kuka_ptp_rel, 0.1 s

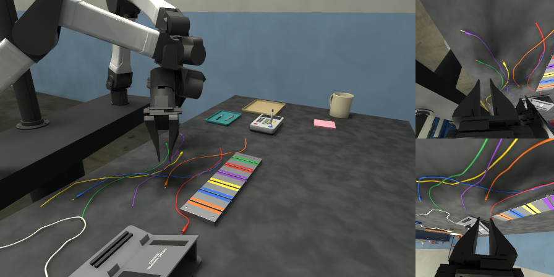R joints 40 50 61 82 128 110, 441 -75 72, 27 -58 -77, 91 41 1, 21. L joints 25 17 100 61 70 -84, 367 135 106, -12 -33 -94, 94 -34 0, 21. Camera 699 -571 361, -27 88 -40, 95 31 2

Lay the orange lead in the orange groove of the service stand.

R: PTP_REL {A1 0.05, A2 0.33, A3 1.48, A4 -1.62, A5 0.18, A6 -0.58}
